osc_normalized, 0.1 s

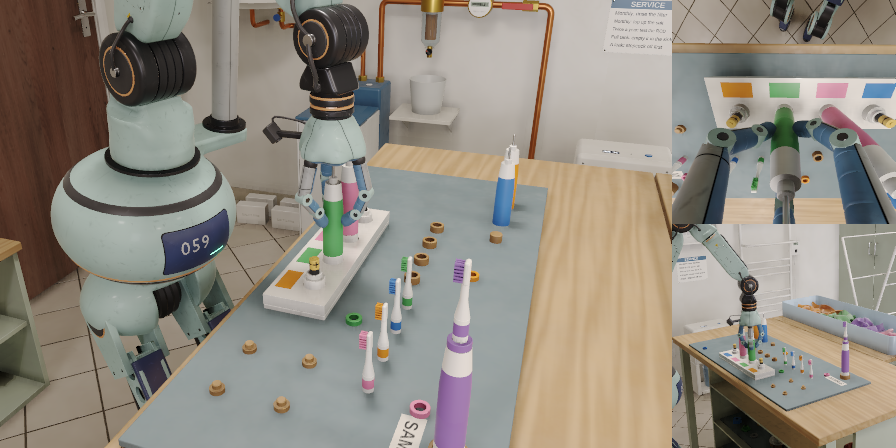R 363 19 108, 0 0 -100, 16 99 0, 23, tips 0 -19 145, 17 10 145, -17 10 145. Base. Camera 895 -604 486, -58 69 -43, 76 64 0

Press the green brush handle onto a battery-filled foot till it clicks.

[0.000, 0.000, 0.008, 0.000, 0.000, 0.000, 0.89, 0.000, 0.000, 0.000, 0.000, 0.000, 0.000, 0.000, 0.000, 0.000, 0.000, 0.000, 0.000]
